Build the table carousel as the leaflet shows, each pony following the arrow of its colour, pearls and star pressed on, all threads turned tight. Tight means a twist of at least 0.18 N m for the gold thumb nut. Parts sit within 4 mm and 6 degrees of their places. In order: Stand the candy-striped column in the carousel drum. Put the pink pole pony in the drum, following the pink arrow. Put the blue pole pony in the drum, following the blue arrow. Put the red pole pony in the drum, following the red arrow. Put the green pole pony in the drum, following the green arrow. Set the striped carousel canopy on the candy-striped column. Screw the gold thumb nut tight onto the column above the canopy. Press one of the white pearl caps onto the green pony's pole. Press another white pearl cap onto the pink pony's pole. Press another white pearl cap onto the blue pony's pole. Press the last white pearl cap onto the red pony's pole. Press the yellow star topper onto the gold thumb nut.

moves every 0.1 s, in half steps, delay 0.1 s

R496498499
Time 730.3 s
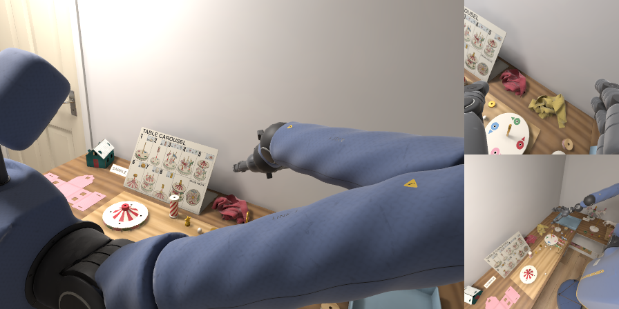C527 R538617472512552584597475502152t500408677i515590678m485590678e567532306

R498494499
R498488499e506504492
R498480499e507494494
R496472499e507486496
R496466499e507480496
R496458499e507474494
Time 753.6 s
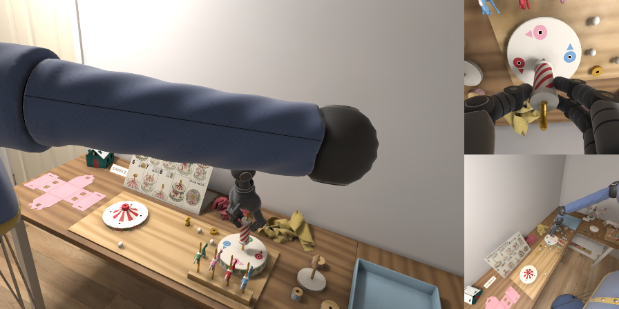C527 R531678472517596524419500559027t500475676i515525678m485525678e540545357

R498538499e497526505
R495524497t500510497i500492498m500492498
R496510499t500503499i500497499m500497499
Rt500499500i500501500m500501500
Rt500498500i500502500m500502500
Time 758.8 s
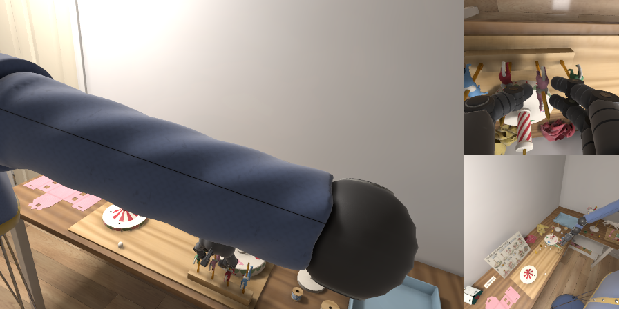C527 R506689440501591541412482543025t500475676i515523678m485523679e534553315

hold
Rt500503500i500497500m500496499
Rt500504500i500495500m500494499
Rt500504500i500495500m500494500
Rt500504500i500495500m500495500
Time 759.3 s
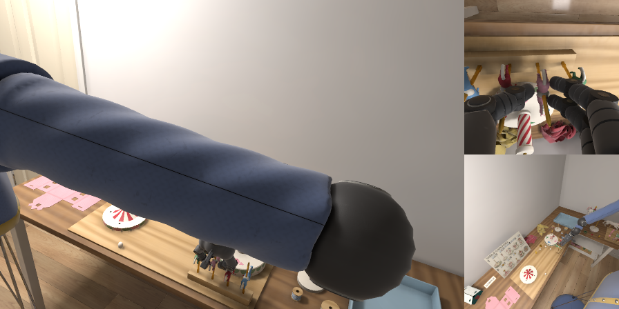C527 R506690440501591541412482543017t500479676i515519678m485518678e534553315

Rt500504500i500495500m500495500
Rt500504500i500495500m500499500
Rt500499500i500498500
Rt500503499i500498499m500497499
Rt500506498i500496498m500494498
hold
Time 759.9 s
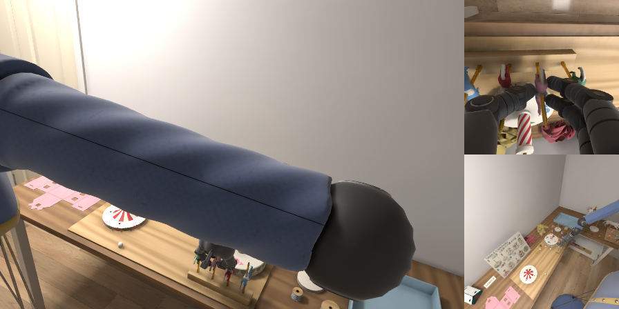C527 R506690439501591541412482543012t500481677i515515678m485516678e534553315

hold
Rt500506498
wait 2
R496480501
R496460501
R499448502
R500444506498504501500
R504444513494528502500e508476519
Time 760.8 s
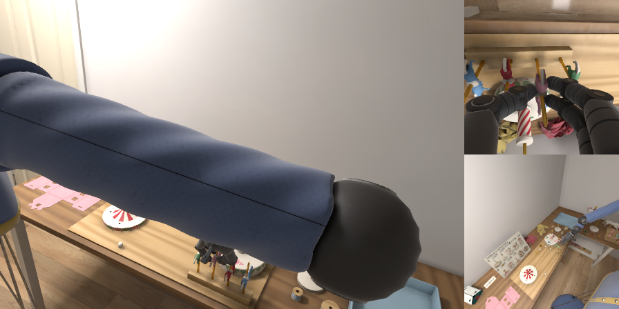C527 R506684439501591541412482543012t500481677i515515678m485516678e533551313

R512450519489552503500e513486550
R514460527487564504500e517496572
R517472528487568504500e520498586
R518478526490568501500e517494593
R518480526493568496500e516492602
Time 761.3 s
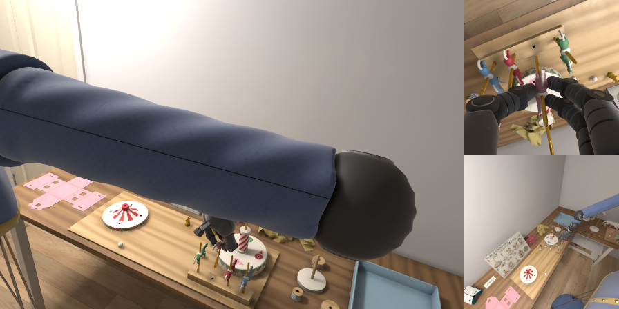C527 R509673444513594530439484577011t500481677i515515678m485515678e537547326

R516482525494570493500
R516486526496570493500
R519488530499572490500
R522490531502572485500e499498623
R522496533504570484500e494494625
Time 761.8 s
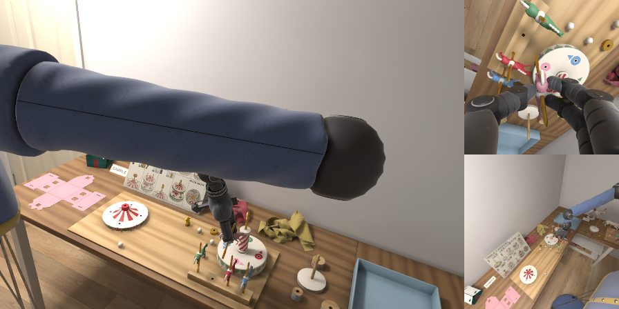C527 R515669450530594513496487599011t500481677i515515678m485515678e540546353

R525506536506562484500e489486622
R525516534506552484500e484476620
R517522522503532489500e486468592
R505524509e491474553
R500518500e498490520
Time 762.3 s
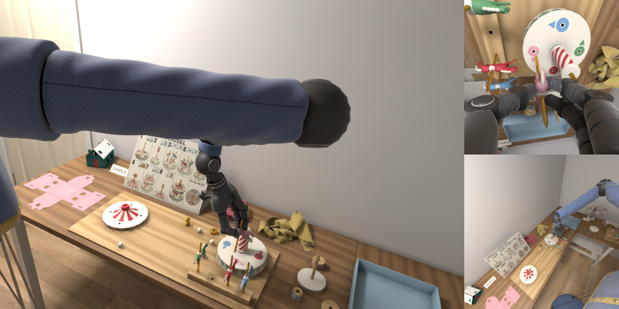C527 R522672458544590499542481589011t500481677i515515678m485515678e537541382

R498508499e501500504
hold
hold
R496498501
hold
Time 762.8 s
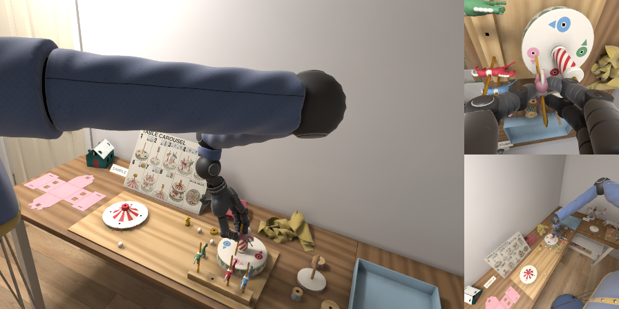C527 R523675458544590499542481589011t500481677i515515678m485515678e536539386

hold
hold
R491506497497502490500
R486514496493502485500e483502568
R487518498494502487500e483494568
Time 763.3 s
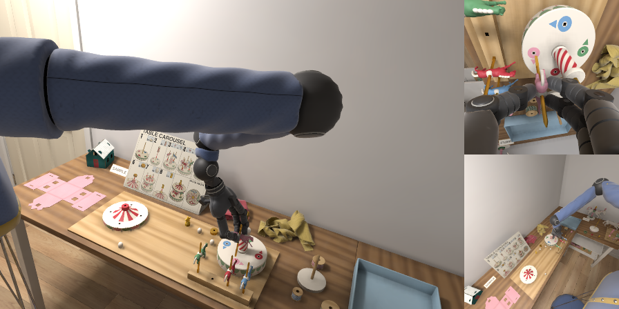C527 R521678457548587496542481589011t500481677i515515678m485515678e534540393

R494514500e487492539
R495512497
R497510497499500498500
R499506498
R498508499
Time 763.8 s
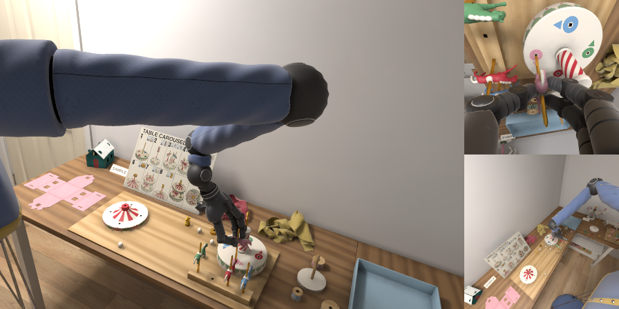C527 R521681457551586495542480589011t500482677i515515678m485515678e532540399

R496504501
hold
hold
hold
R498494499
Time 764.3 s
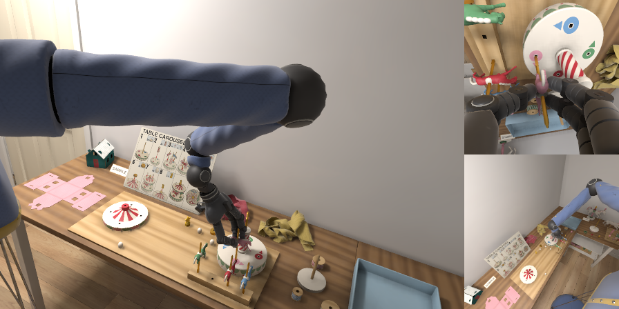C527 R521682458552585495542480589011t500482676i515516678m485515678e532540400

R498486499
R498482499e506486492
R496480499
hold
R496494499
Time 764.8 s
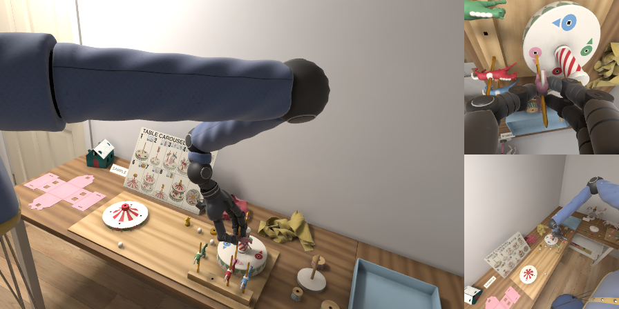C527 R521679457551586495542480589011t500482676i515516678m485515678e533537399

hold
hold
hold
R499502498
R499510498
R499512498
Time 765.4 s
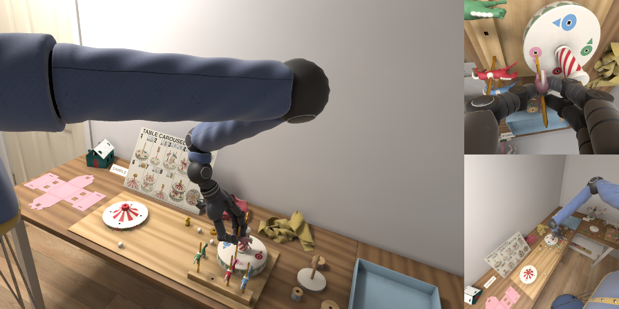C527 R521679457551586495542480589011t500482676i515516678m485515678e533538399

R498510499
R498508499
R498506499
hold
R496498501
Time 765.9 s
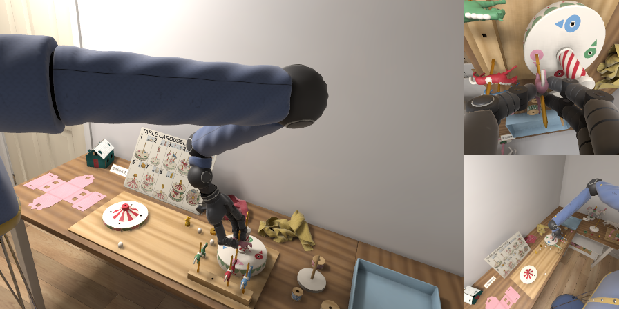C527 R522682457551586495542480589011t500482676i515516678m485515678e533540399

hold
hold
R496506501
R495514504
R495518506
R495518506
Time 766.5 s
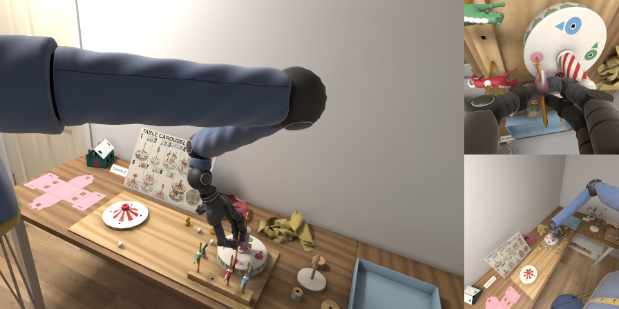C527 R521685458551586495542480589011t500482676i515516678m485515678e532542400

R495518504i500495498m500497499
R496516501t500504499i500496499m500498500e499512502
R495508497t500501500i500499500m500499500
R494502495t500499500i500501500m500501500
Rt500498500i500502500m500502500
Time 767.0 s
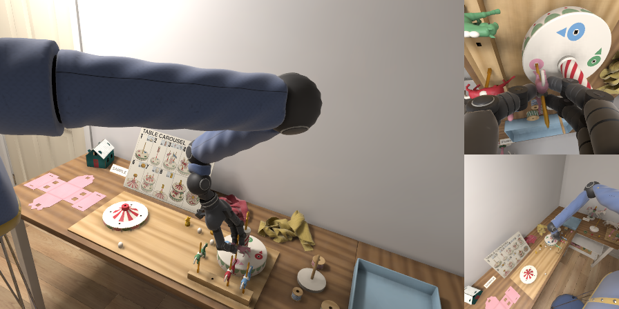C527 R521689458552586495542480589012t500481677i515516678m485515678e531545401

R496500495t500496500i500503500m500503500
R496498495t500496500i500503500m500503500
Rt500498500m500503500
hold
hold
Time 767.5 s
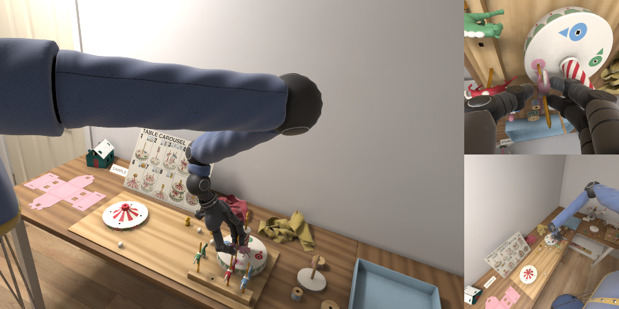C527 R521689457551586495542480589020t500477677i515520679m485520678e532545401

R486480502
R476462503
R470446505
R473440506i500501500e502466506
R474432504
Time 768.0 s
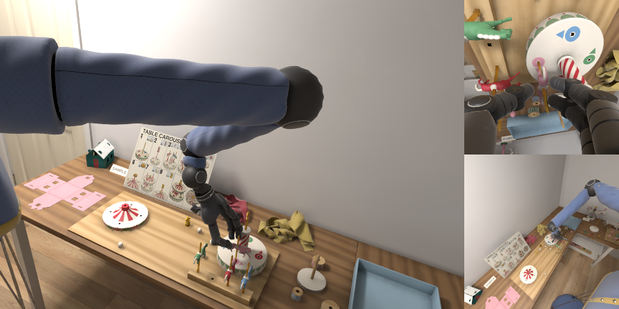C527 R517681458551586495541480589021t500477677i515521679m485521678e531541402

R480430498498496501500t500498500i500502500m500502500e494422514
R500444479495480510500e511418461
R516456464491462519500e534440383
R525474451490450524500e544474332
R527480457492446523500e535482331
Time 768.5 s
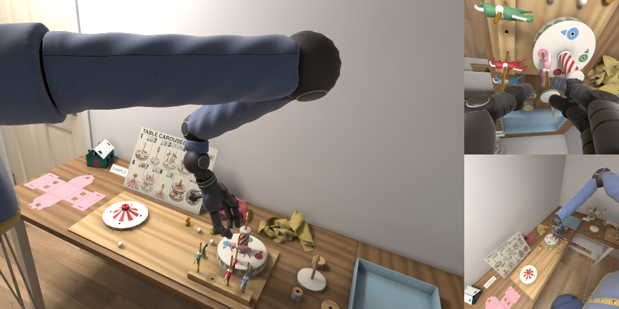C527 R517667452542591502521488597024t500475677i515523679m485523678e536523385

R522488462494446521500e524490336
R519490467498444520500e515502341
R518490470499442519500e507506341
R521492466503440518500e499508342
R521496465507438515500
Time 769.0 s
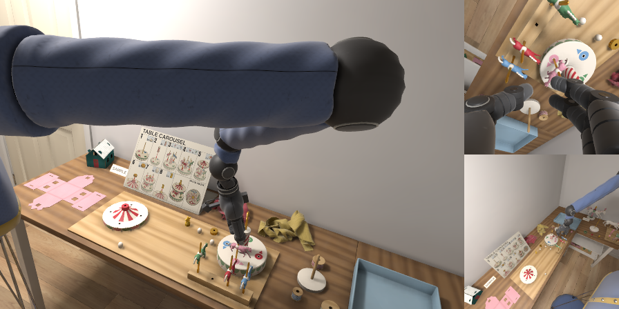C527 R522665444524596515476491597025t500475677i515523679m485523678e539522353

R522498462510436514500
R524502462512436511500
R528506460514436511500e476524378
R527516458517436507500e474522393
R527526457520438504500e476524411
